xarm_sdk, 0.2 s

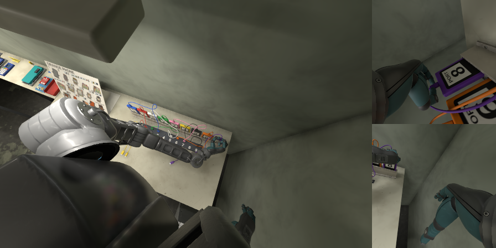R 251 -266 257, -1 0 -100, 100 0 -1, 96, tips 15 -12 123, 21 106 124, 4 106 125, -13 107 122. L 474 55 172, 85 52 -12, -52 85 0, 0, tips 15 -36 106, 19 -57 108, 6 -45 63, -10 -43 56. Base. Camera 191 42 970, 19 25 -95, 80 -59 0
right.set_servo_cartesian([250.7, -265.8, 257.0, -179.3, 0.1, 90.1])
right.set_gripper_position(850)
right.move_thumb(14.9, -12.0, 123.1)
right.move_index(21.1, 105.6, 124.2)
right.move_middle(3.9, 106.3, 125.3)
right.move_ring(-12.5, 106.7, 121.6)
left.set_servo_cartesian([474.4, 55.1, 171.6, -179.5, 83.4, -148.2])
left.set_gripper_position(2)
left.move_thumb(15.0, -35.6, 106.2)
left.move_index(19.1, -57.2, 108.4)
left.move_middle(6.3, -44.5, 62.6)
left.move_ring(-10.2, -42.7, 55.5)
base.move(0.0, 0.0, 0.0)

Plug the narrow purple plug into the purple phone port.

right.set_servo_cartesian([250.7, -265.9, 257.1, -179.3, 0.1, 90.1])
left.set_servo_cartesian([474.4, 55.2, 171.6, -181.1, 83.5, -149.5])
left.set_gripper_position(39)
left.move_thumb(15.0, -31.6, 107.2)
left.move_index(18.1, -61.2, 108.4)
left.move_middle(6.3, -44.7, 62.9)
left.move_ring(-10.2, -42.8, 55.9)
base.move(0.0, -0.1, 0.0)
